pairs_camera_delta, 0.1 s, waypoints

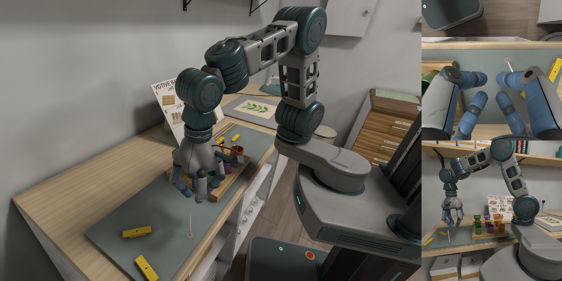R -34 127 519, -4 85 52, -98 7 -20, 26, tips 0 -23 157, 22 0 157, 0 22 157, -22 0 158. Camera 520, 5 -85 -52

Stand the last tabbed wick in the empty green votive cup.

position x=-14 y=+22 z=-23 rotation rx=-0.9 ry=-0.8 rz=+1.1 grip=+1 thumb thumb_x=+0 thumb_y=+0 thumb_z=+0 index index_x=+0 index_y=+0 index_z=+0 middle middle_x=+0 middle_y=+0 middle_z=+0 ring ring_x=-1 ring_y=+0 ring_z=+0
